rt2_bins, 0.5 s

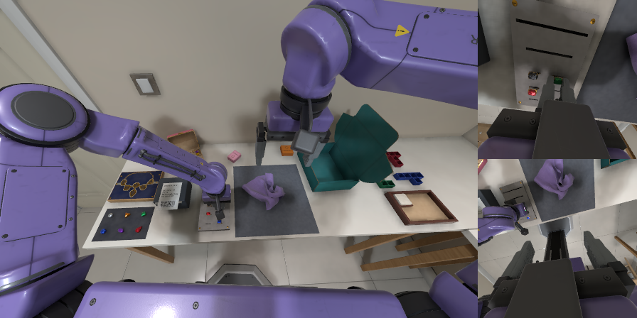R 348 -88 380, 0 0 -100, 0 -100 0, 94. L 382 85 36, 0 0 -100, 7 -100 0, 15. Base. Camera 127 2 645, 63 2 -78, 3 -100 0

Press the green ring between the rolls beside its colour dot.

0 128 128 128 128 128 128 0 158 144 177 128 128 141 255 128 128 128
